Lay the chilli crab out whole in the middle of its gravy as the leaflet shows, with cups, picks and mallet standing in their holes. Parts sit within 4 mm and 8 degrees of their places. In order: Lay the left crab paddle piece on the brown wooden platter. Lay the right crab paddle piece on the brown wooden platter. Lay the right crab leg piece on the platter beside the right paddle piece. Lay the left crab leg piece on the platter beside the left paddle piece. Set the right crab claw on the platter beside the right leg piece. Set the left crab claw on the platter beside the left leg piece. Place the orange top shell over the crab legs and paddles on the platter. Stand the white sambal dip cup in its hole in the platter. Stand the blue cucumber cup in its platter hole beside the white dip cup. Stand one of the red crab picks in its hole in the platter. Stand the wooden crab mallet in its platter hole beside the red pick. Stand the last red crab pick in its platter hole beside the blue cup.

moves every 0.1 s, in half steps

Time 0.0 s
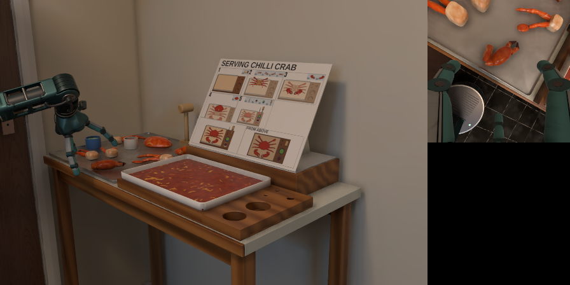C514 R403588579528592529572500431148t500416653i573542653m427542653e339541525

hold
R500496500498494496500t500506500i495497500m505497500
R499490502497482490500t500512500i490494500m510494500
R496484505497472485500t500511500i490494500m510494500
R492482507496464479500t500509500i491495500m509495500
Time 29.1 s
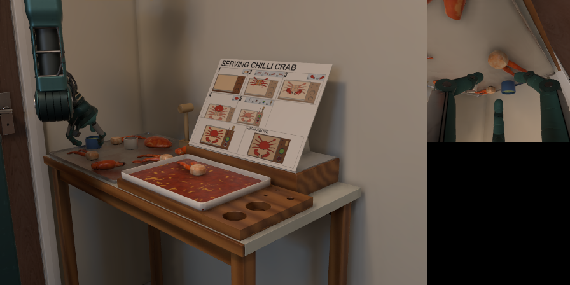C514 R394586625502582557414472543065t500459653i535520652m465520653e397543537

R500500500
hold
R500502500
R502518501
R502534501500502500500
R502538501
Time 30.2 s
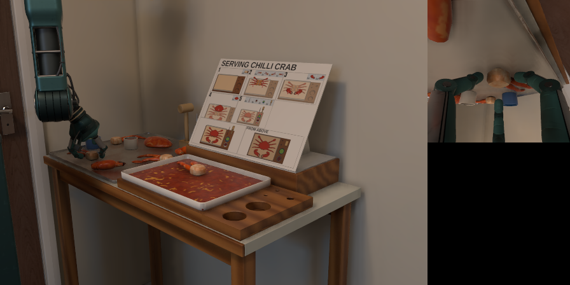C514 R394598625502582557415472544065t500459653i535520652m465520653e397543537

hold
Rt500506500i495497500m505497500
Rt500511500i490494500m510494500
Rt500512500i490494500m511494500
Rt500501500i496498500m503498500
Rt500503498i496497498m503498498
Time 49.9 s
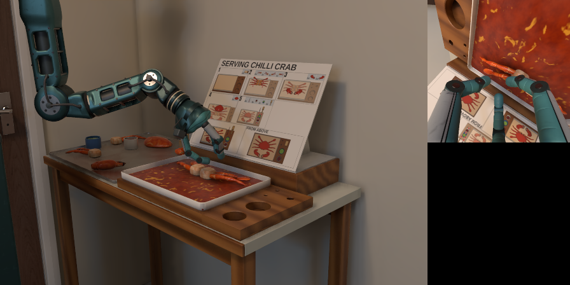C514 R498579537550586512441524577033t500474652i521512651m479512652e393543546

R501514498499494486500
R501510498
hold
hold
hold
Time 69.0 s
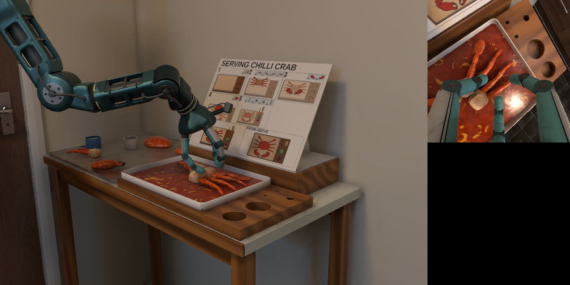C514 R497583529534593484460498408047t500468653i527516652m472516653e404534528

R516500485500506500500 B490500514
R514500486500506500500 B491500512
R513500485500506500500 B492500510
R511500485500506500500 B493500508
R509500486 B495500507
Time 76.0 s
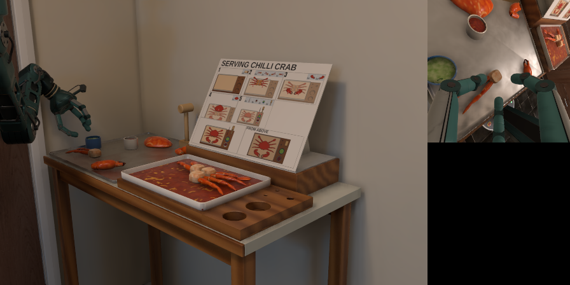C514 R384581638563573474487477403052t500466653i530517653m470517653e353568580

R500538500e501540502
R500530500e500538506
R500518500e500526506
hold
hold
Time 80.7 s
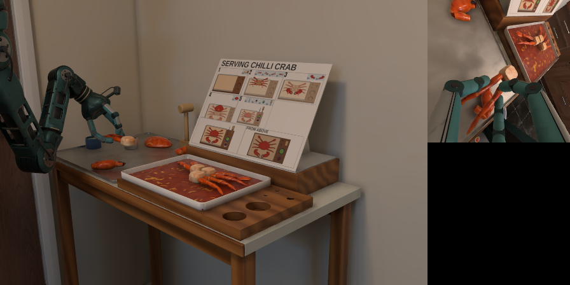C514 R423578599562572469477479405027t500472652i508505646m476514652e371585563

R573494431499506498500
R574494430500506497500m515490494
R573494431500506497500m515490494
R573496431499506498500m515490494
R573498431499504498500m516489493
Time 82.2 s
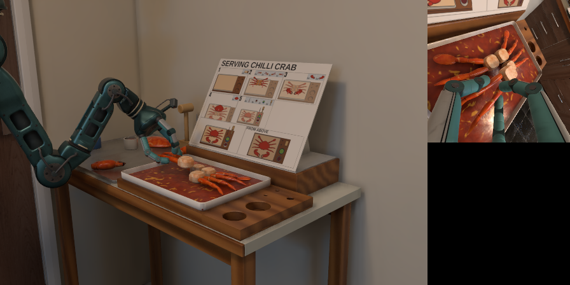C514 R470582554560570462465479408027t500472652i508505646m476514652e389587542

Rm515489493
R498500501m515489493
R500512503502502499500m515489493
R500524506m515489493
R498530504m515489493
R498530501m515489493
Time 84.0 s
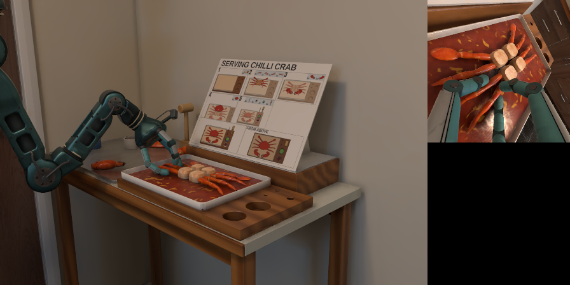C514 R470590554560570461464480409031t500470653i509505646m474515652e383589539

Rt500497500i504502501m497502500
hold
Rt500499500i511506504m499500500
Ri512507505
R500498500i512507505
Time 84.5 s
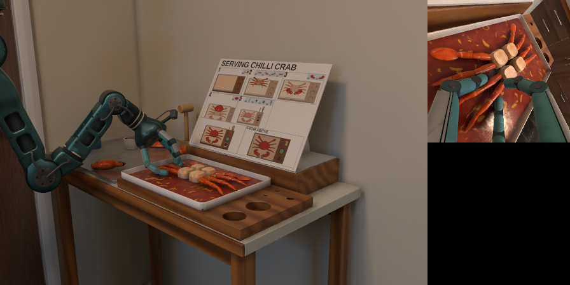C514 R470590554560570461464480409042t500467653i519511649m472516652e383589539

R500484500i508505503
R500466500
R500458500
R500462500
R500476500i501501500
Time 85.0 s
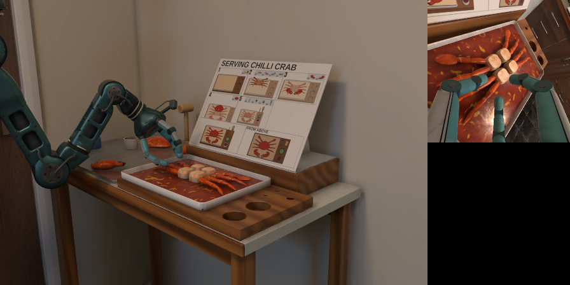C514 R470582554560570462465480409048t500467653i527516652m472516652e388587542

hold
hold
hold
R499480508504488502500t500495500i505503500m495503500
R499458520508476501500t500491500i508505500m492505500
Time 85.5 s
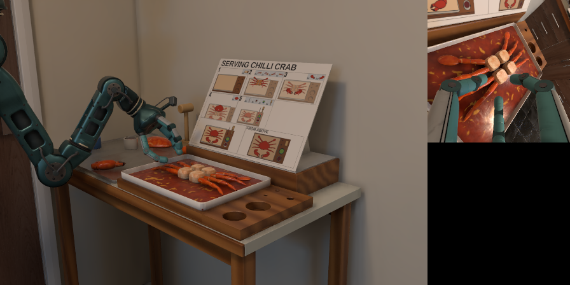C514 R470580555561571465468481407050t500466653i529517652m471517652e391587542

R501452534516468497500
R500460548521464497500
R499466557526460496500
R500470564527456495500
R500474569526454493500
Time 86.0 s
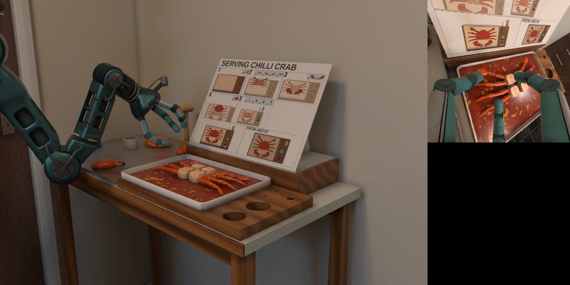C514 R470569570570571503502501400066t500458653i536521652m464521652e397584540

R501478577520452493500
R501482589512450492500
R502486602505450490500
R501494611491454489500
R500500612475458487500
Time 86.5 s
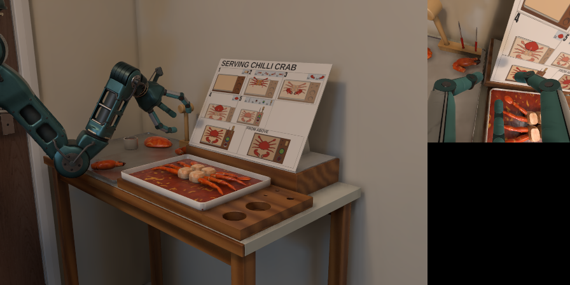C514 R471564597566565539546506412067t500458653i536521652m464521652e403580545

R498510610467464484500
R497518606466468482500
R498534600467468481500
R498550592470466481500
R500564569479470482500
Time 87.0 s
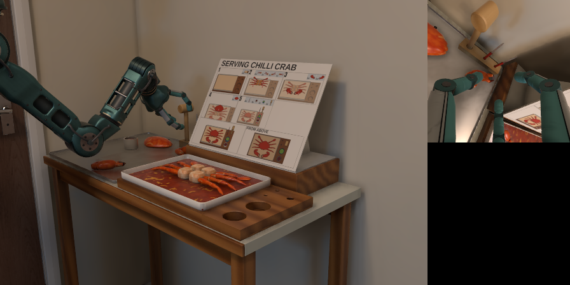C514 R471572625564567539570471435067t500458653i536521652m464521652e406572562

R500570545488474486500
R500566521493482492500
R501550504499490496500
R500528500
hold
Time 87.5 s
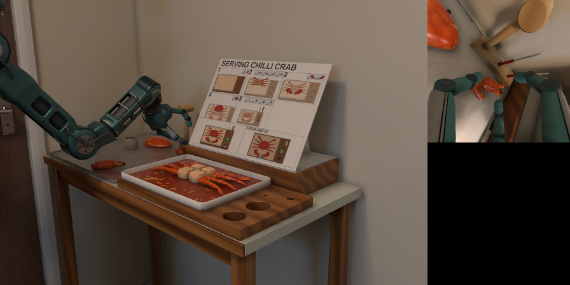C514 R471587632562564544576462448067t500458653i536521652m464521652e403574562

R500500500
hold
R500504497
R499520498500498500500
R497536497
R499540498
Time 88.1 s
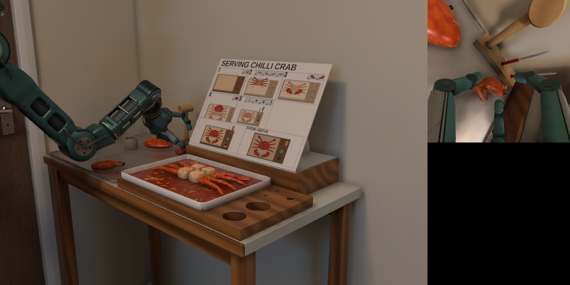C514 R470591632562564545577462449067t500458653i536521652m464521652e401576560

R500536500
R500530500
R499524498
R499512498
R500504500
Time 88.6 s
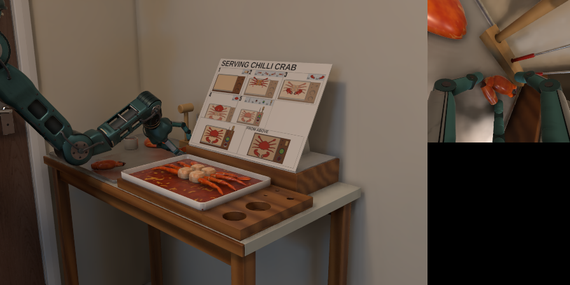C514 R470598632562564545577462449066t500459652i536521652m464521652e399578559

hold
hold
Rt500505500i495497500m505497500
Rt500511500i490494500m510494500
Rt500512500i490494500m510494500
Rt500501499i498499499m503498499
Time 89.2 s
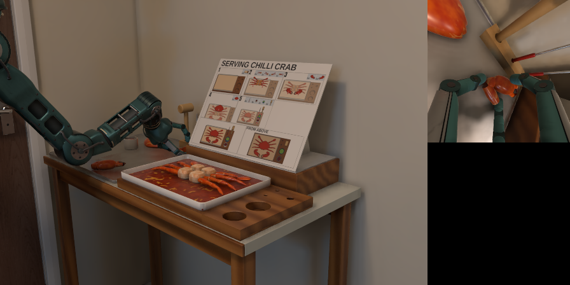C514 R470598632562564545577462449053t500465653i527516652m468519654e399578559

Rt500505497i495497497m510494496
Rt500510496i490494495m516491493
Rt500512496
Rt500516496i490494497m517490494
R500492500i495497499
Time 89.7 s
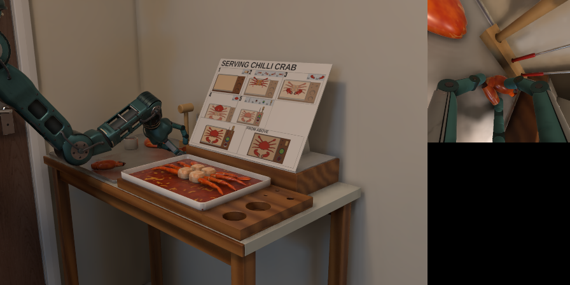C514 R470598632562564545577462449044t500464652i517510648m470518652e399578559

R500484500t500515496
R500474500
R500466500
R500464500
R500466500
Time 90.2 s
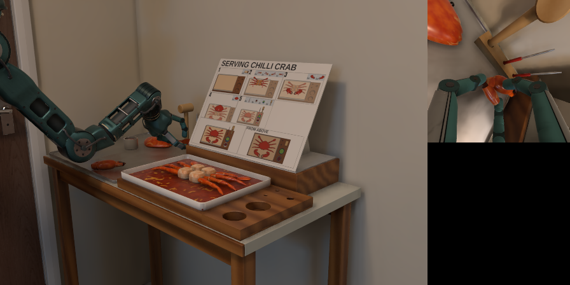C514 R470590632562565545577462449042t500465652i515508647m469518652e401576560

R500474500
hold
hold
hold
R494494500500510500500
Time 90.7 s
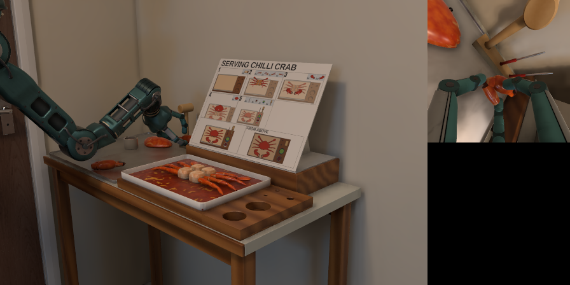C514 R470588632562565544576462448042t500465652i514508647m469518652e402575561

R489490496502522499500
R482490495500532497500
R476492491500536497500
R474494491502538499500
R476496491502538499500
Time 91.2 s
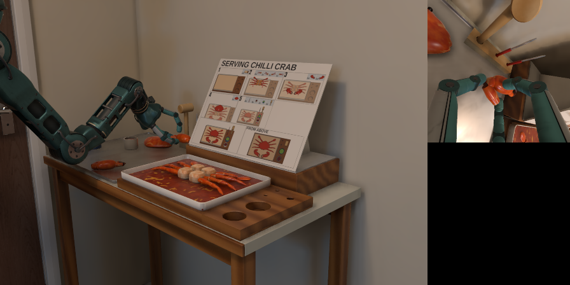C514 R465586629574563523555462426042t500465652i514508647m469518652e395578563

R476498491499538498500
R476500491499536498500
R476500491502536499500
R476500491502538499500
R476500491500538497500
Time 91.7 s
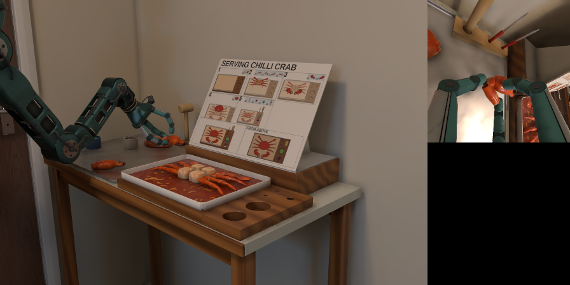C514 R459586626578563495525461411042t500465652i514508647m469518652e388579567

R478500490499538498500
R478500490499538498500
R479502492499538498500
R479504492500538500500
R478502493502536499500
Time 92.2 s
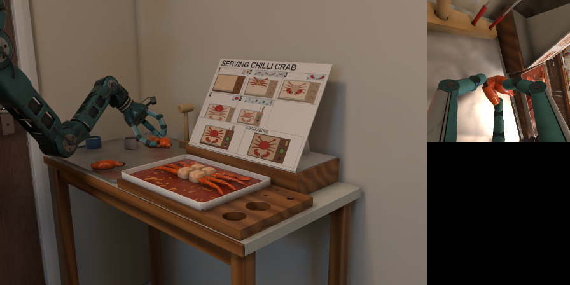C514 R453586623572562469495461408042t500465652i514508647m469518652e384576573

R478502490500536497500
R478504490499538498500
R478506490499538498500
R479506492499538498500
R482508492500536500500
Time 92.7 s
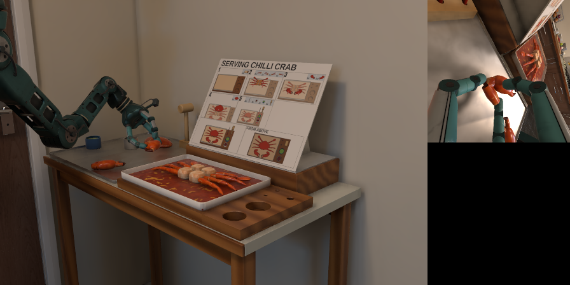C514 R446588619556560443459461418042t500465652i514508647m469518652e383572581

R485510492500532500500
R489514494500524500500
R495516497500516500500
R497512500
R500504500500502500500
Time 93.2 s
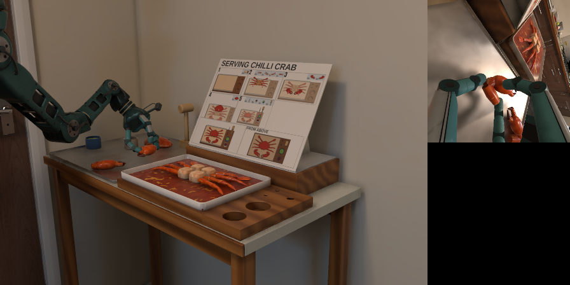C514 R444591618546560435446461426042t500465652i514508647m469518652e384568584

hold
hold
R503506500501500502500
R503516500504502505500
R503522500
R502524499
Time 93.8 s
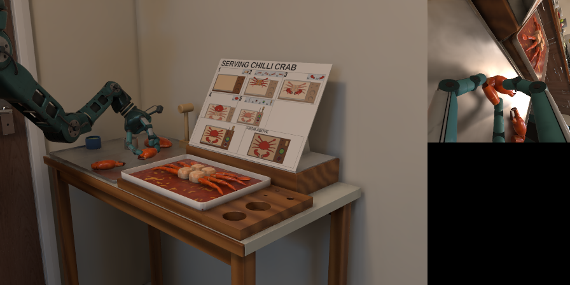C514 R445595618544562435446461426042t500465652i514508647m469518652e384568584

R500520500
R500514500
R500508500
hold
hold
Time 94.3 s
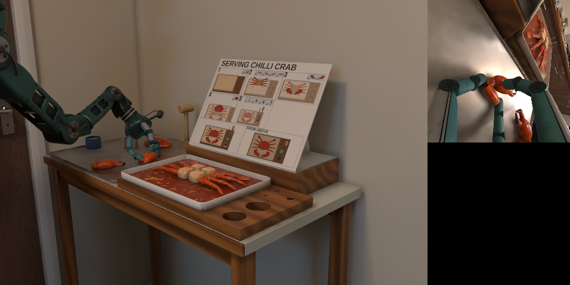C514 R445598618544562435446461426042t500465652i514508647m469518652e384569583

hold
Rt500507498m509495498
Rt500501500m501500500
Rt500499500i501501500m499500500
Rt500498500i502501500m499501500
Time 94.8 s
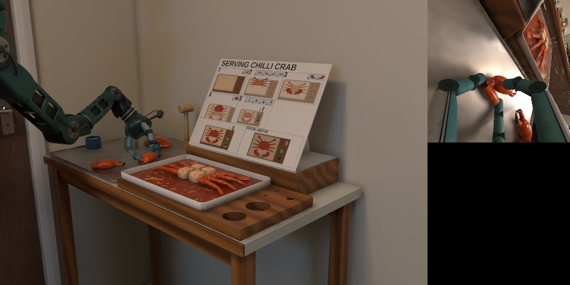C514 R445598618544562435446461426045t500463653i515509647m467519653e384569583

Ri503502500m499501499
Rt500498500m498501500
Rt500496500i511506503m497502500
Ri515508504
Rt500498500i514508504m499500500
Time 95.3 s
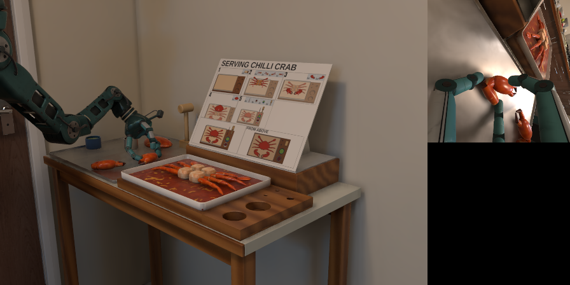C514 R445598618544562435446461426059t500459652i527516650m464521653e384569583

Ri509505502m501499500
Ri505503501
hold
R500492500
R500476500t500499500
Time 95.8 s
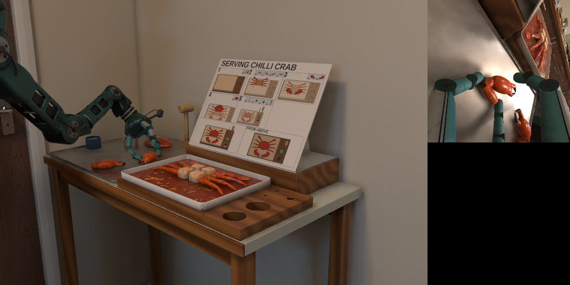C514 R445597618544562435446461426064t500459652i534520652m465520653e384569583

R500462500t500501500
R500456500
R500466500
hold
hold
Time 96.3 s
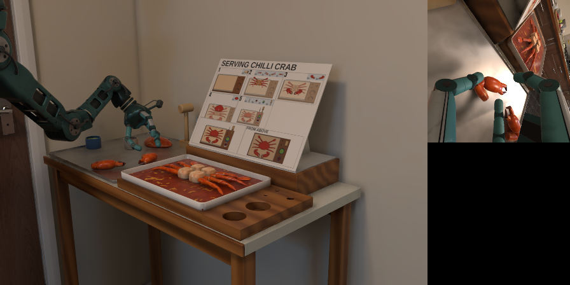C514 R445589618544562435446461425063t500460652i534520652m465520653e385567585

R500500500
hold
R500498500496496501500t500498500i503502501m498501500
R500498500487486503500
R498498501481474506500
R497496500477466507500
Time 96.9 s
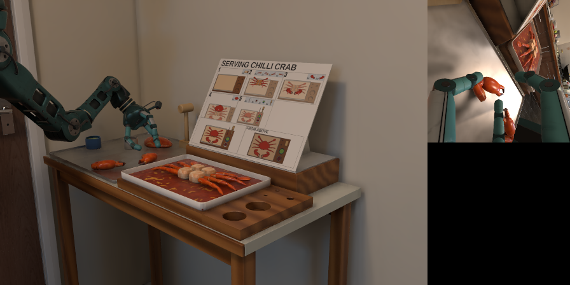C514 R445589618549558435455453424067t500458652i537521653m464521653e384568585

R497496497473462505500
R496496498471460507500
R497496500471456507500
R499496498471454507500
R497498497471456504500
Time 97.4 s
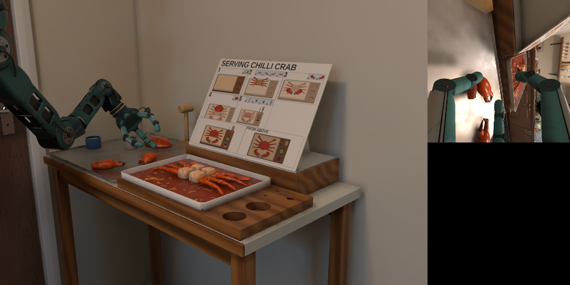C514 R445587618570546446489431428068t500458652i537521653m464521653e380573580

R499496498473456502500
R499496498473454502500
R499496498473452502500
R497496497474452501500
R497496497476452500500
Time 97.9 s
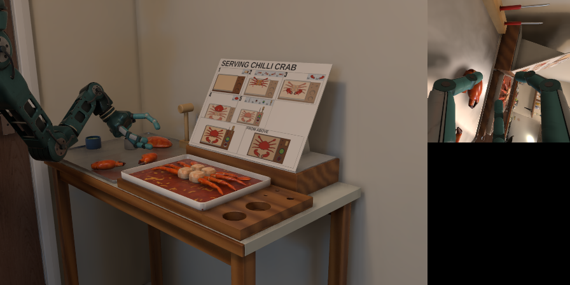C514 R444586619589537472519416450068t500458652i537521653m464521653e376580571

R499498496476452500500
R500498497477452499500
R500496497479452497500
R500496497479452497500
R500496497479452494500
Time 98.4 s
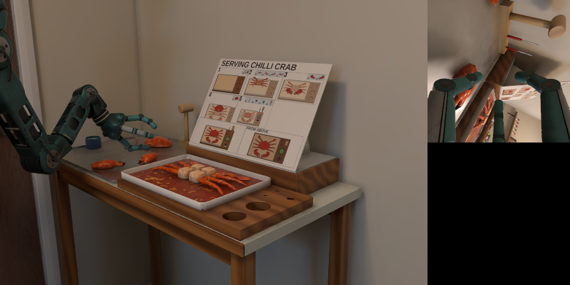C514 R444585619594534507534408482068t500458652i537521653m464521653e374586561

R502496496479450494500
R502498496481450493500
R502498499482450492500
R502498499481450490500
R502496499482450489500
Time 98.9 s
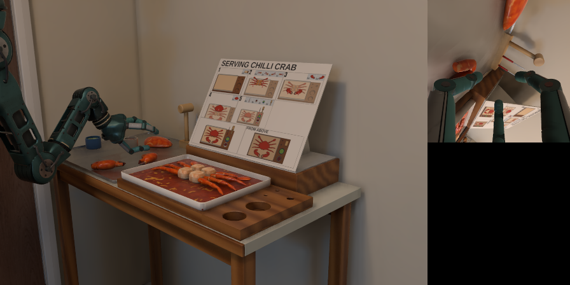C514 R444584619583532545528405515068t500458652i537521653m464521653e374589551

R502496499482450489500
R503496497484450488500
R503498497484452488500
R503498500485452486500
R503498500486450483500
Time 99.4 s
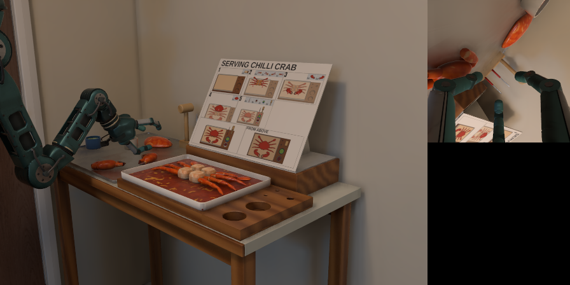C514 R444583619559533574505408538068t500458652i537521653m464521653e377590546

R503498500486450483500
R503498500486450483500
R503498500486452481500
R503498500486452481500
R501498502486452481500
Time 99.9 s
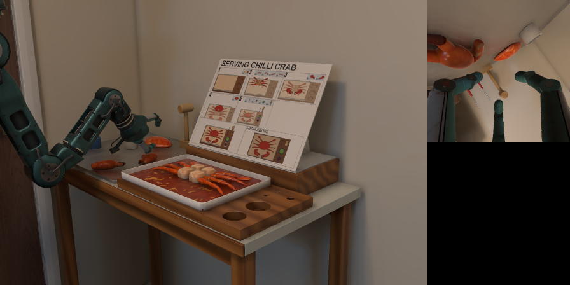C514 R444583620525538589470416544068t500458652i537521653m464521653e383588546

R501498502487452479500
R501500502489452478500
R503500500489452475500
R503500503489454475500
R503500503489454475500
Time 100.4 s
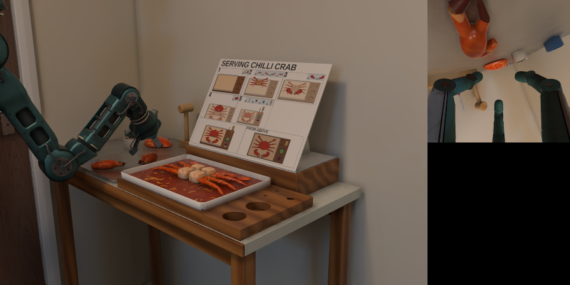C514 R444583620493546588435431531068t500458652i537521653m464521653e392585548

R501500502488454474500
R501502502489456472500
R501504502490456474500
R501504502490460474500
R501502502492464475500
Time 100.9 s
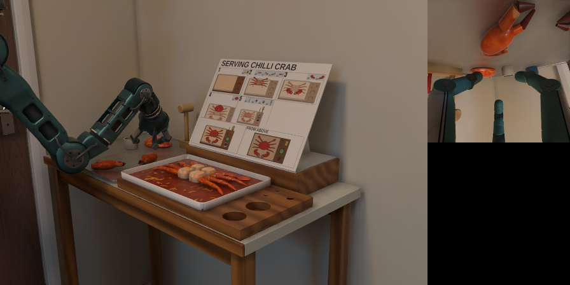C514 R444584620472558576414450507068t500458652i537521653m464521653e399581551

R500506503493472480500
R500512500497482487500
R500514500499490493500
R500508500
hold
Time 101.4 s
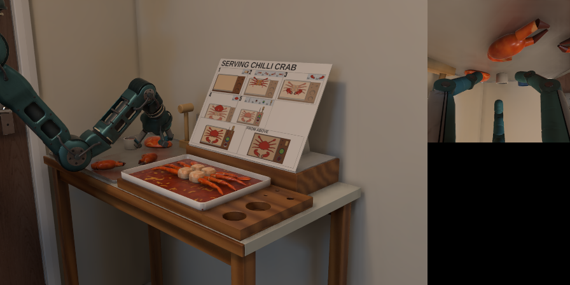C514 R444586620467566568408462491068t500458652i537521653m464521653e400580552

hold
hold
R499518498499500498500
R497536497
R497542497
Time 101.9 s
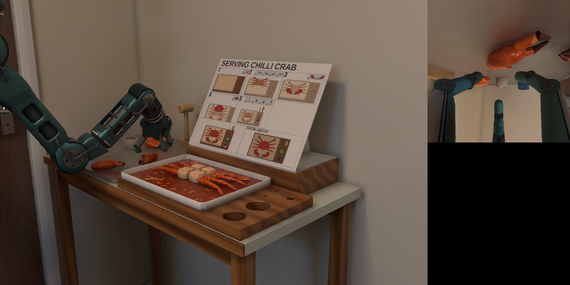C514 R443592620467566567408463492068t500458652i537521653m464521653e398581551

R500538500
R500530500
R500522500
R500512500
hold
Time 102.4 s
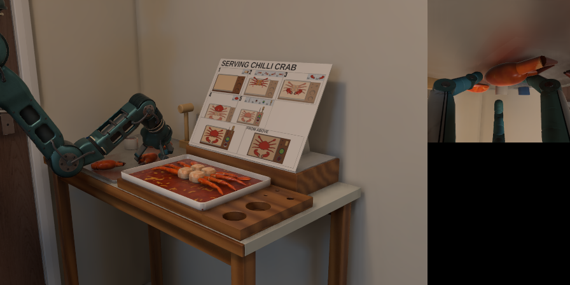C514 R443598620467566567408463492068t500458652i537521653m464521653e395583549

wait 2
Rt500506500i495497500m505497500
Rt500511500i490494500m510494500
Rt500509500i492496500m507496500
Rt500504499i494497498m505497498
Rt500507497i489493495m509495496
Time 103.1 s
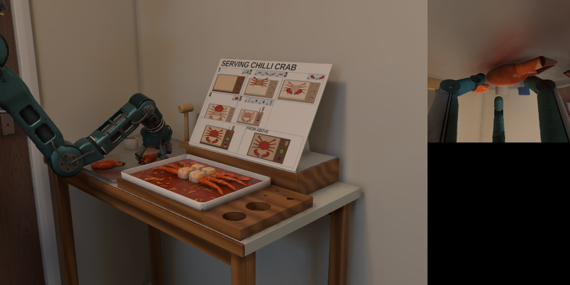C514 R443598620467566567408463492053t500465653i532518653m472516652e395583549

Rt500512495i482490493m514492494
Rt500513496i484491494
Rt500515496i483490494m508495497
R500494500m503498499
R500484500m501499500
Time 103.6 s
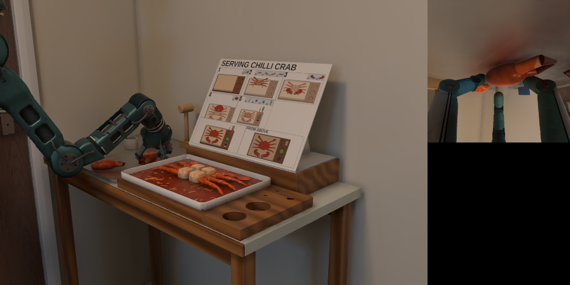C514 R443598620467566567408463492041t500466652i530517652m485508646e395583549

R500474500
R500466500
R500464500
R500466500
R499476498
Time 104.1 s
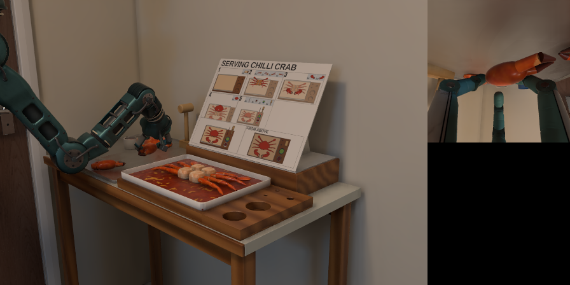C514 R443589620468566568408463492040t500466652i530517652m486508647e399581551

hold
hold
hold
R510486481500512500500
R520472456499526498500
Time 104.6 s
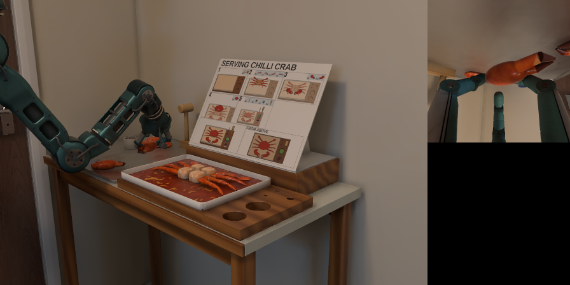C514 R444587618470566569407463495040t500466652i530517652m486508647e399581551

R529472430499534498500
R536476410499540498500
R544480398499544498500
R548484391499546498500
R550486390497548500500
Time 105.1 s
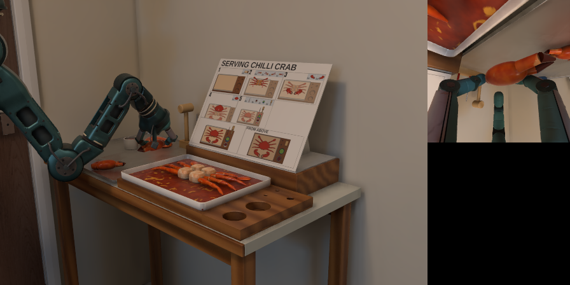C514 R454581597496567574411464527040t500466652i530517652m486508647e398584542

R550488390497550500500
R548490391497550500500
R548492391497550500500
R551492391497550500500
R551494391497550500500
